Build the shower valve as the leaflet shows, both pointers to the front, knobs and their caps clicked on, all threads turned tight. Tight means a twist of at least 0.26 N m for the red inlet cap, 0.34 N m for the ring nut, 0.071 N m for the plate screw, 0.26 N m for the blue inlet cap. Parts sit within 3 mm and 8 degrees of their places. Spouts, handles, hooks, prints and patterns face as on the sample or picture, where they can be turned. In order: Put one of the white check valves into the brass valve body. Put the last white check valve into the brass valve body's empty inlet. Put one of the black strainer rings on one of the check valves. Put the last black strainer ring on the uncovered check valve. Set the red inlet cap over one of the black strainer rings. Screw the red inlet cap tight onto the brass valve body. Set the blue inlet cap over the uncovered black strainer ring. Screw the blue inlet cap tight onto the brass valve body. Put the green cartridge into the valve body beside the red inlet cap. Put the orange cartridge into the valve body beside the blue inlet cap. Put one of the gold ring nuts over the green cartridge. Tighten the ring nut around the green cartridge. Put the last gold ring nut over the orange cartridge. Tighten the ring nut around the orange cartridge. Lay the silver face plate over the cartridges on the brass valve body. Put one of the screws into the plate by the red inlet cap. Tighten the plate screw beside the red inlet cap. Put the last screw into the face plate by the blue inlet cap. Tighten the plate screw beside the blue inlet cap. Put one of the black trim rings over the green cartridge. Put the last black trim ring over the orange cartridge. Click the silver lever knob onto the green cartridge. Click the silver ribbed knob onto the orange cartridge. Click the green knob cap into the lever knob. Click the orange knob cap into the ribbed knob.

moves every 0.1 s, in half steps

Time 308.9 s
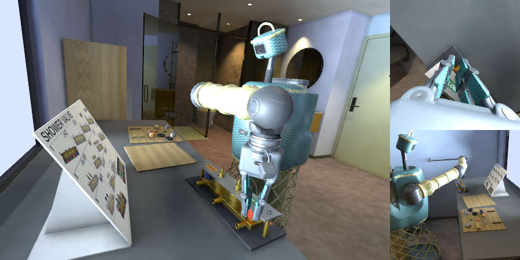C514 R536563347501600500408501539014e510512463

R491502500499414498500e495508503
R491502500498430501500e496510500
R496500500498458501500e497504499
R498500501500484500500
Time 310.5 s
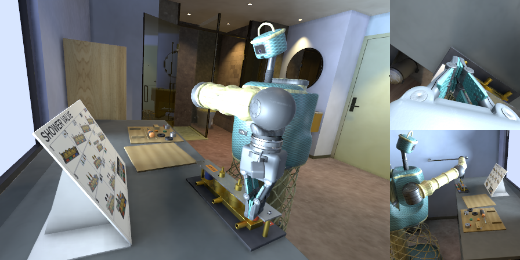C514 R538564346502600499429502570000e511512463

R501500502
hold
hold
R500500500500500500514
hold
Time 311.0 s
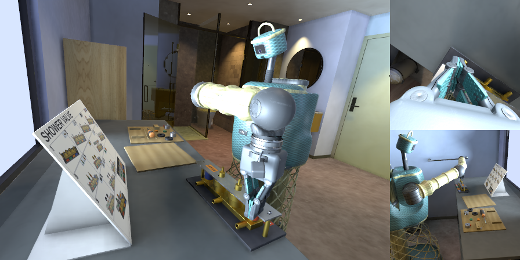C514 R538564346502600499429502570000e510512463

hold
hold
hold
hold
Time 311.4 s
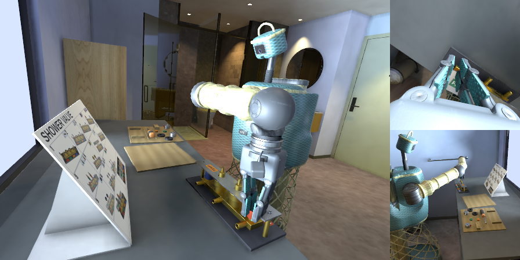C514 R538564346502600499429502570014e510512463

hold
hold
R498498496500470500500
R493498495500442500500
R494500496498452501500
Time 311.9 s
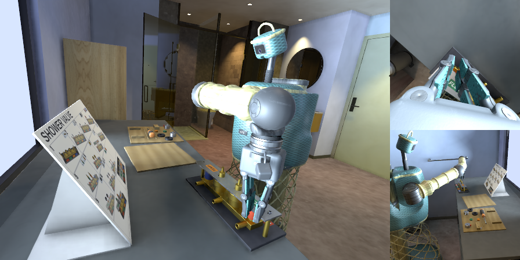C514 R537564346502600499415502553014e511512463

hold
R498498501500496500500
hold
hold
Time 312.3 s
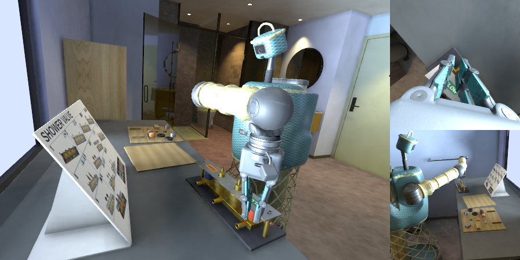C514 R536564345502600499411502545014e511512463

hold
R499500503500516500486
R500500504500532500500
R501500506500548500500e491498504
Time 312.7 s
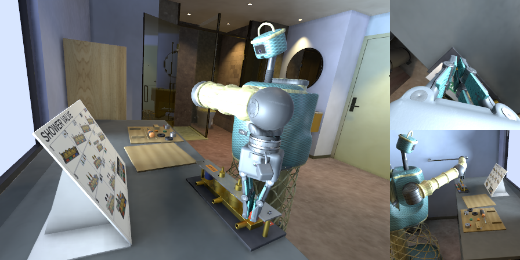C514 R536564346502600499417502555000e511511463

R502500508500564500500
R504500509500580500500
R505500511500592500500
R508500512502598499500
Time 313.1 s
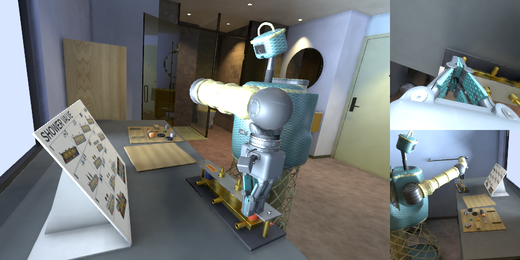C514 R537564348501600498461502592000e509508465

R509500509502598499500e498486505
R510498506500596500500e499488503
R512500506500598500500e503486501
R512500503502600499500e511484499
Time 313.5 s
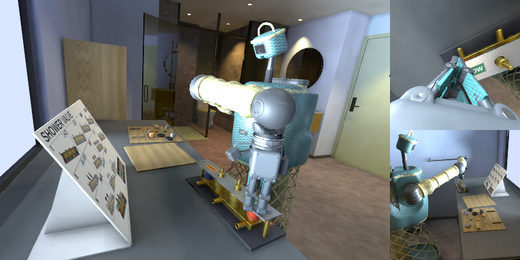C514 R539564349500600498535502594000e509504466

R513500498502600499500e515488495
R512498497500600500500e516486492
R514500493500596500500e514498493
R513500494500592500500e506524488
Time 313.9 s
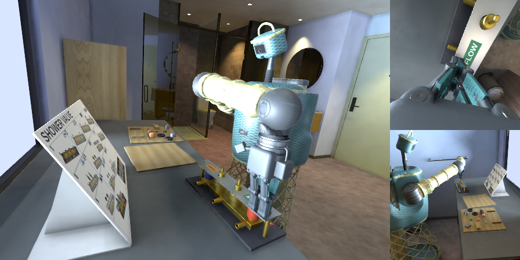C514 R542564349500600499589501545000e512502465

R508498494500580500500e499544489
R504498494500562500500e497556488
R500500496500534500500
hold
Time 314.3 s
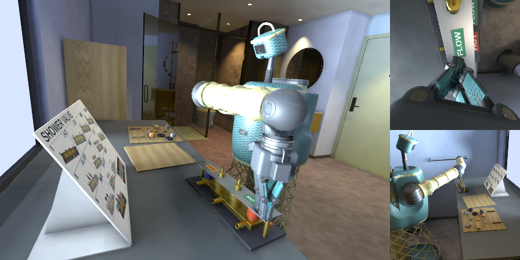C514 R543564347500600499600500502000e511511463

hold
R501500502500500500500
hold
hold
R500498500500500500514
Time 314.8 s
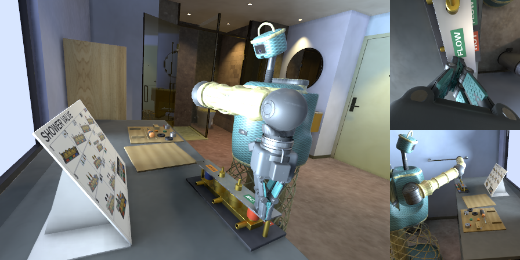C514 R543564348500600499600500500000e511511463

hold
hold
hold
hold
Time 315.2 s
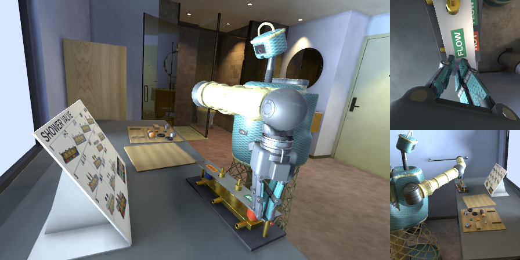C514 R543564347500600499600500500014e511511463

hold
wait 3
R501486502
R499470507499498498500
R491462527499492498500e468482520
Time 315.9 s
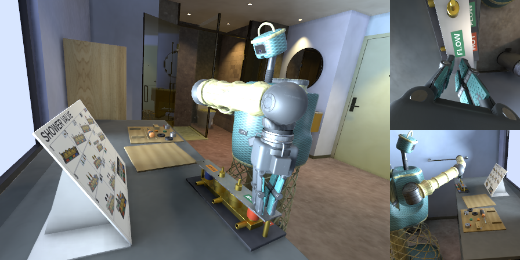C514 R543561348500600499600500500014e511509464

R480464550500486500500e443482534
R469472573500478500500e419482553
R466482590502472499540e407484565
R465492593502470499540e409492569
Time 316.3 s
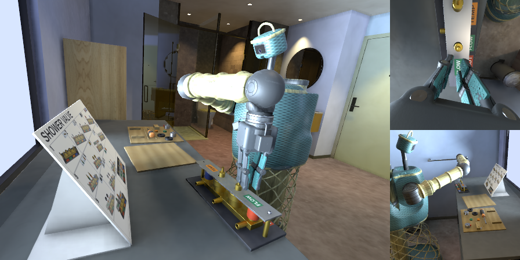C514 R536554365500600499598500519028e494505475

R467500587502468499540e419498566
R472512571502468499529e437506553
R480520554502470499500e454514538
R491524531502476499500
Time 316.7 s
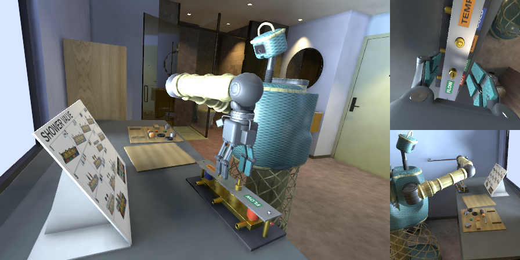C514 R531557380500600499591501541069e479506487

R495522513502482499500
R499512503502490499500
hold
hold
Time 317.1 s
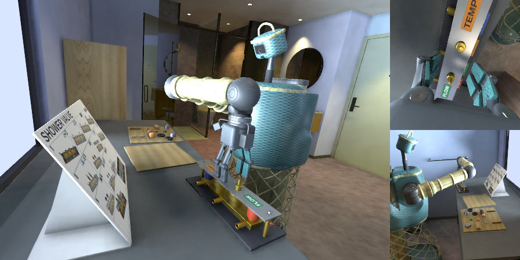C514 R530560380501600499589500546069e478508488

R497506504
R495514504
R495520503
R498524501e496516500
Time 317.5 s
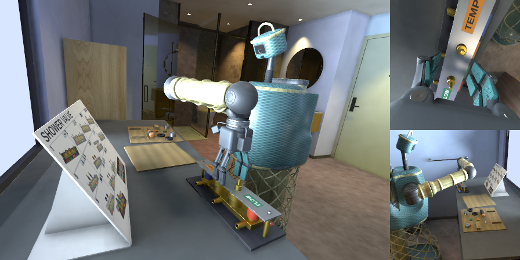C514 R530562381501600499589500546069e477508488

R500524500e496518500
R500520500e497514499
R500512500
R503506501
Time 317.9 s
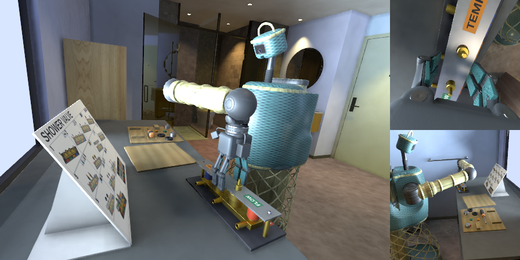C514 R530567381501600499589500546069e476512488

hold
R500500500
R500500500500500500480
hold
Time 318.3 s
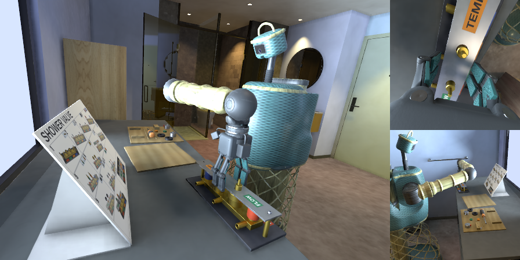C514 R530567381501600499589500546064e476512488

hold
hold
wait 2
R496498500
R492498502500502500500
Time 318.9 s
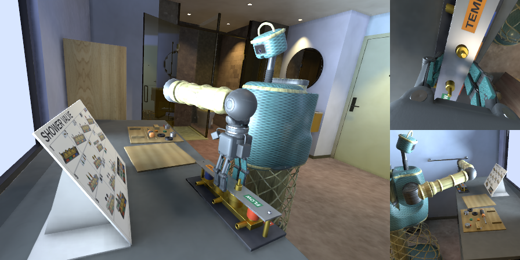C514 R530567381501600500589500546057e476512488

R487500502500504500500
R483500502500508500500
R477500502499510503500
R470498506499512503500
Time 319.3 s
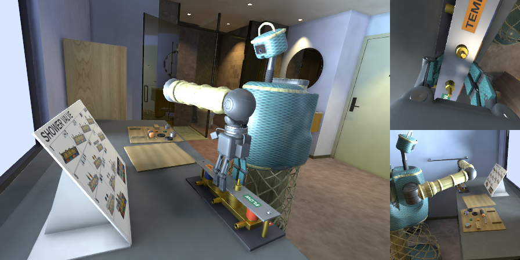C514 R529567381501600500590499544057e476511489

R470498508500512500500
R474498506500510500500
R474498506499510503500e488504512
R475500508499510503500e488502512
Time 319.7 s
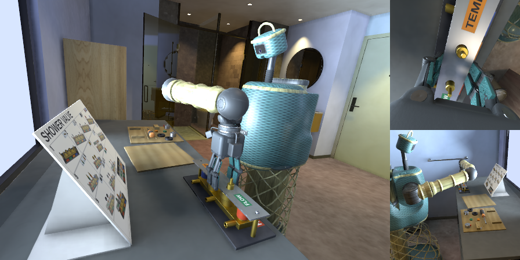C514 R525567382501600499592499539057e474512491

R477500507500508500500e490498512
R477500507500508500500e490498512
R478500506501506502500e493500508
R481500507501506502500
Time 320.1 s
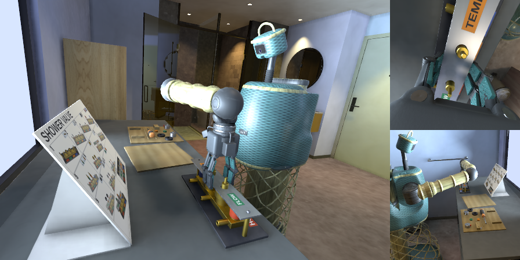C514 R521567382501600499594499534057e472512492

R485498505
hold
hold
R489500505
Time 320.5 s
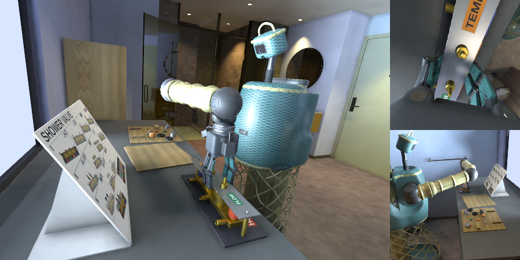C514 R521567382502600499594499534057e472512493

R491500504
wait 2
R495500503501502502500
R500500500501500502510
R500500500501500502509
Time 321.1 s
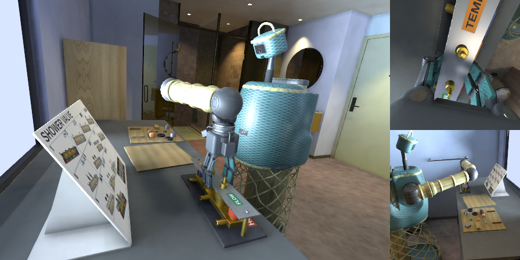C514 R521567382501600499594499534057e472511492

hold
R503498501
hold
hold
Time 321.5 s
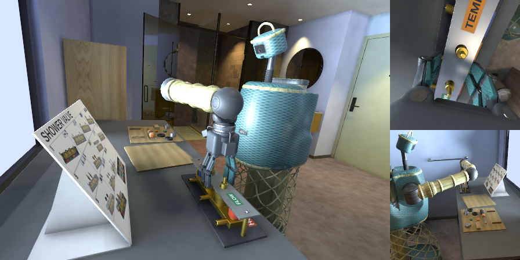C514 R521567383500600499594500534066e473511492

hold
R500490500
R498478501500496500500
R497464499500480500500e503488501
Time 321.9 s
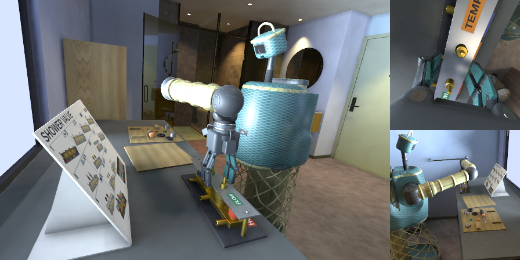C514 R521565383500600499594500535066e473509492

R495456498500460500500e501494502
R485450492500438500500e503492501
R472446487500424500500e505486497
R458452482500420500500e505490497
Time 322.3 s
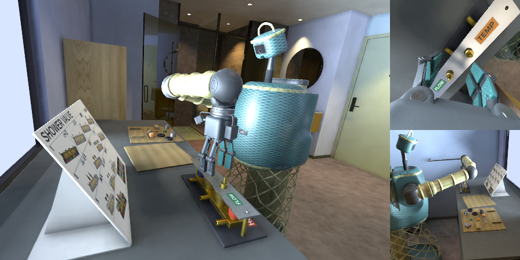C514 R517554381501600500570500572066e474507492

R446466475500418500464e506498495
R438482472500418500500e505508493
R435492471498418501500e505510491
R439496474498418501500e506508490
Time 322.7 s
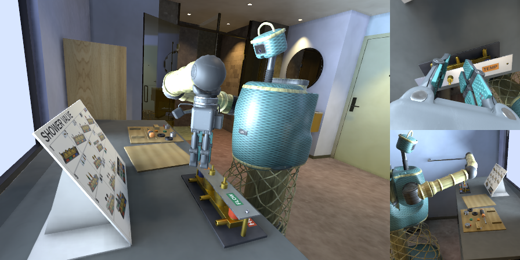C514 R504549376501600500515500599029e475508490

R444498476498418501500e508506489
R454500478498416501500e508508489
R464500484498420501500e506506490
R473498491498432501500e504504494
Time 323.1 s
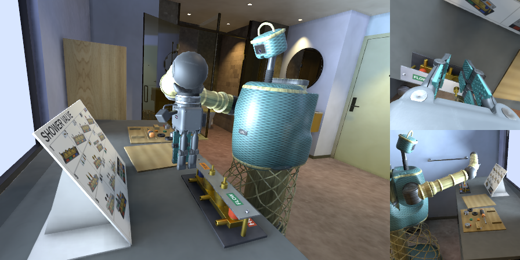C514 R493548371502600500454501589030e477510488

R483498493499448503500e505502496
R494500496499472503500
R499500498500492500500
hold
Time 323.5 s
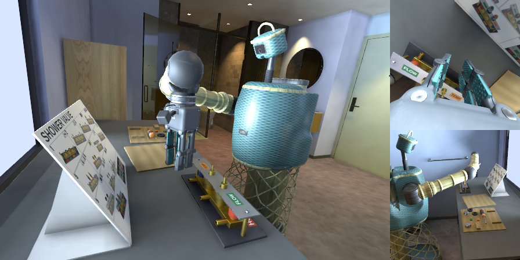C514 R491548370501600500434501575030e477510487

hold
hold
hold
R503500501
hold
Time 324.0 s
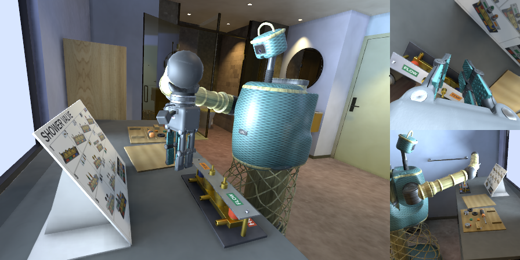C514 R491548370501600500434501575030e477510487

hold
hold
B500500505
B500500518
R504500498 B500500536
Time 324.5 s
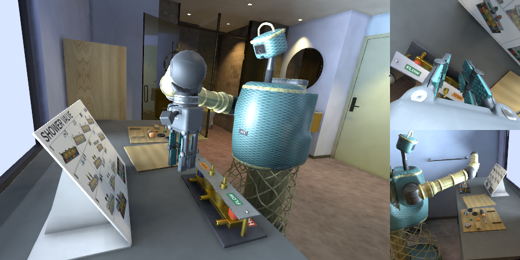C514 R493548369501600500433501574030e479510484

R506500495 B500500550
B500500557
B500500558
R501498502 B500500553
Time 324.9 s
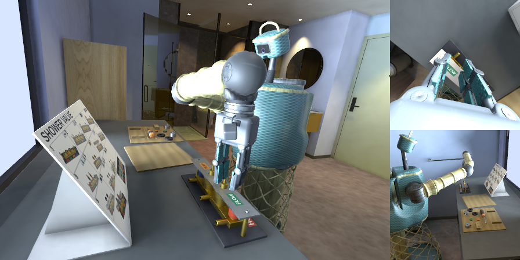C514 R526548350501600500421501561030e491510463

B500500541
R498500501 B500500523
R495500503
R493498503
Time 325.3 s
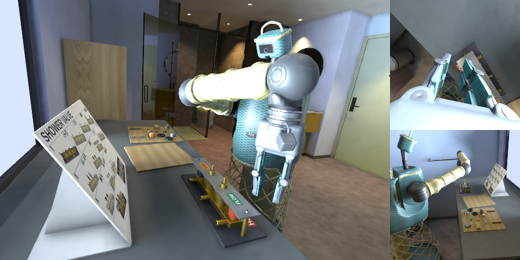C514 R542548343501600500416500555030e498510453

hold
hold
hold
hold
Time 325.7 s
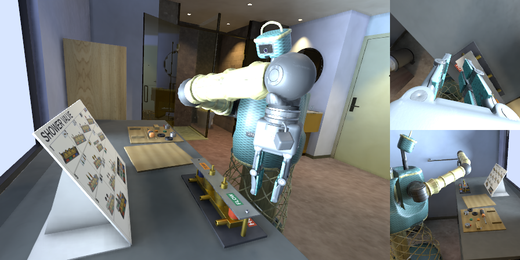C514 R541548344501600500416501555030e497510453

R488506512500480500484
R476514525498458501500
R468528531498440501500e452522525
R469538528500428500500e456534524
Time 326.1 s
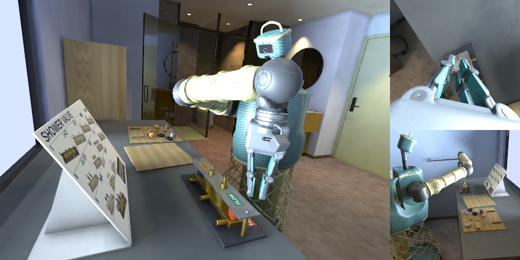C514 R537551348500600499404501529014e490512457

R482538518502434499500e473526513
R493528508502450499500e487518506
R499514503500474500500
R500504500500492500500
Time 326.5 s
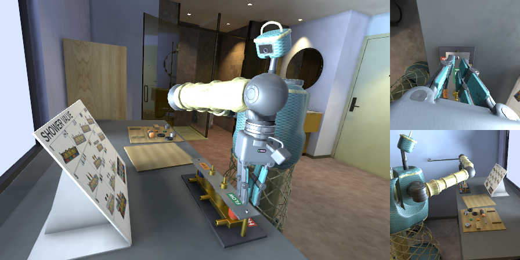C514 R534558351501600500400501492014e486516459

hold
hold
R500508500
R498516501
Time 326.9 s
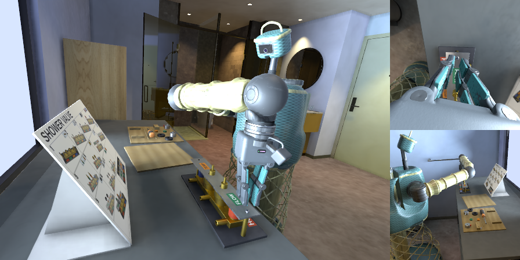C514 R534558351501600500400501491014e486517459

R498522501
R498522501
R500518500
R500510500
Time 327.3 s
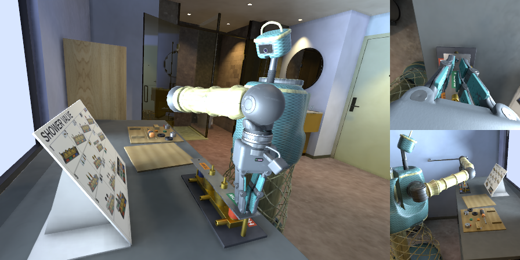C514 R534563351501600500400501491014e485518459

hold
hold
hold
R499504498500484500500e501512497
